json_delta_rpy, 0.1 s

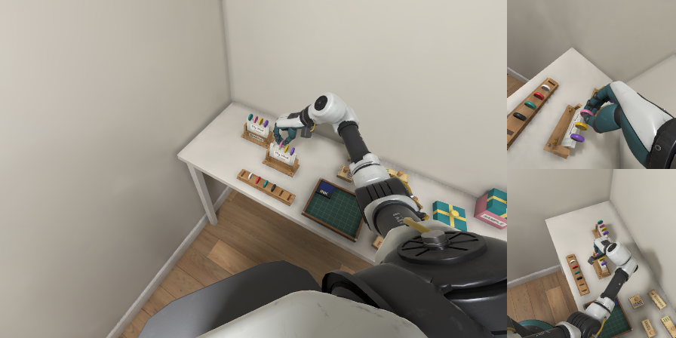R 549 -340 149, 5 5 -100, 80 60 7, 1, tips 16 38 124, 23 55 125, 7 53 125, -10 42 56, -22 42 51. Head -22 54. Camera 61 -33 755, 55 -22 -81, -37 -93 0

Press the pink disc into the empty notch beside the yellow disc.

{"arm": {"position": {"x": 1.2, "y": -0.7, "z": -5.7}, "grip": 0.00}}
